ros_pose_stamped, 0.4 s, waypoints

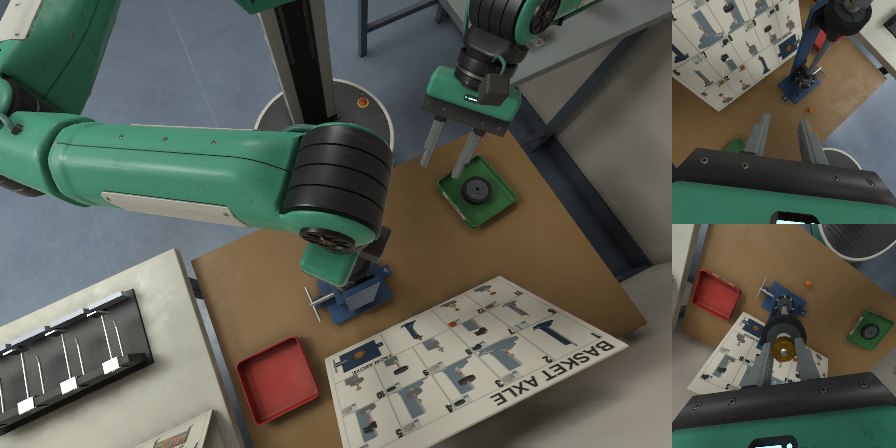R 655 -104 360, 0 -1 -100, -72 70 -1, 28. L 572 75 323, 39 -38 -84, -70 -71 0, 37. Base. Camera 757 -125 812, -30 4 -95, 34 94 -7
right_pose: {position: {x: 0.6548, y: -0.1044, z: 0.3599}, orientation: {x: 0.388, y: -0.922, z: 0.004, w: 0.002}}
right_gripper: {position: 0.0282}
left_pose: {position: {x: 0.5716, y: 0.0751, z: 0.3231}, orientation: {x: 0.886, y: -0.366, z: 0.264, w: 0.108}}
left_gripper: {position: 0.0368}
base: {forward: 0.0000, left: 0.0000, turn_left: 0.000}

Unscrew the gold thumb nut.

right_pose: {position: {x: 0.6552, y: -0.1048, z: 0.3599}, orientation: {x: 0.388, y: -0.922, z: 0.004, w: 0.002}}
right_gripper: {position: 0.0432}
left_pose: {position: {x: 0.5717, y: 0.0751, z: 0.3230}, orientation: {x: 0.886, y: -0.366, z: 0.264, w: 0.108}}
base: {forward: -0.0001, left: -0.0001, turn_left: 0.000}
